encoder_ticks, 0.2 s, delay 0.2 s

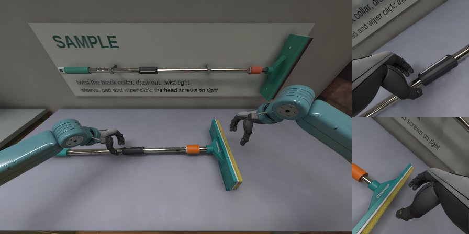R joints 61 58 -44 119 62 -88 50, 483 -255 156, -18 11 -98, 98 3 -18, 71, tips 15 5 125, 21 90 125, 4 91 125. L joints 46 63 -47 117 52 -65 53, 487 268 61, -11 -20 -97, -99 -1 11, 47, tips 15 -16 125, 21 -77 125, 4 -78 125. Torso joints 269. Base. Head 0 41. Camera 167 0 532, 75 0 -66, 0 -100 0
2744,2703,1546,3404,2754,1049,2616,71,15,5,125,21,90,125,4,91,125,2572,2761,1508,3377,2635,1308,2650,47,15,-16,125,21,-77,125,4,-78,125,269,0,0,2048,2049,2517

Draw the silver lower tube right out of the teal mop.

2823,2515,1432,3392,2631,884,2709,45,15,18,125,21,78,125,4,81,125,2641,2689,1498,3338,2690,1205,2634,46,15,-16,124,21,-78,125,4,-78,126,269,0,0,2048,2049,2517
